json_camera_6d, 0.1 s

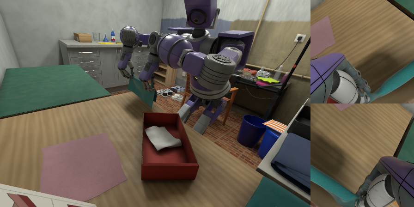R -145 -161 857, 30 68 67, -69 64 -34, 0, tips 14 36 125, 19 50 125, 3 50 126, -13 47 122. L -22 -83 732, 26 66 70, 75 -60 29, 0, tips 15 -37 125, 23 -50 126, 4 -52 126, -12 -47 122. Base. Camera 406, 8 -88 -46
{"right": {"position": [-0.145, -0.161, 0.857], "rotation": [0.660, 0.360, -0.660, -0.691, 0.636, -0.343], "gripper": 0.000, "thumb": [0.014, 0.036, 0.125], "index": [0.019, 0.050, 0.125], "middle": [0.003, 0.050, 0.126], "ring": [-0.013, 0.047, 0.122]}, "left": {"position": [-0.022, -0.083, 0.732], "rotation": [-0.612, -0.452, 0.649, 0.748, -0.597, 0.290], "gripper": 0.000, "thumb": [0.015, -0.037, 0.125], "index": [0.023, -0.050, 0.126], "middle": [0.004, -0.052, 0.126], "ring": [-0.012, -0.047, 0.122]}, "base": [0.000, 0.000, 0.000]}

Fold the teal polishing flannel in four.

{"right": {"position": [-0.122, -0.164, 0.872], "rotation": [0.658, 0.356, -0.663, -0.676, 0.668, -0.312], "gripper": 0.000, "thumb": [0.017, 0.058, 0.117], "index": [0.019, 0.037, 0.120], "middle": [0.004, 0.044, 0.123], "ring": [-0.013, 0.047, 0.122]}, "left": {"position": [0.001, -0.086, 0.748], "rotation": [-0.614, -0.451, 0.647, 0.731, -0.634, 0.252], "gripper": 0.000, "thumb": [0.016, -0.058, 0.117], "index": [0.020, -0.039, 0.121], "middle": [0.005, -0.045, 0.123], "ring": [-0.012, -0.047, 0.122]}, "base": [0.000, 0.000, 0.000]}
